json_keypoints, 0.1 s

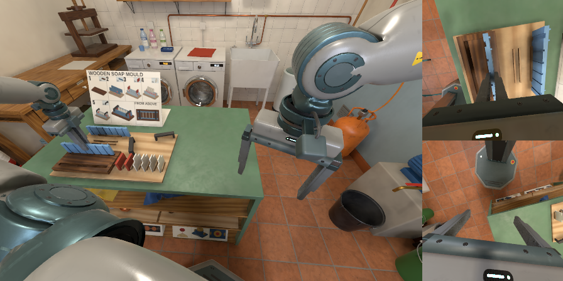R 362 12 1118, 0 0 -100, 0 100 0, 128. L 279 761 935, 0 0 -100, 91 41 0, 11. Camera 125 42 1438, 63 34 -70, 47 -88 0
{"right": {"points": [362.2, 12.0, 1237.7, 362.0, -62.2, 1117.8, 362.0, 85.8, 1117.6]}, "left": {"points": [278.4, 760.5, 1054.5, 292.9, 766.9, 934.5, 264.5, 754.1, 934.5]}}

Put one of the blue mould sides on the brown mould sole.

{"right": {"points": [362.4, 12.1, 1237.7, 362.1, -62.1, 1117.8, 362.2, 85.9, 1117.5]}, "left": {"points": [279.0, 760.2, 1051.1, 288.4, 764.4, 931.1, 270.1, 756.1, 931.0]}}
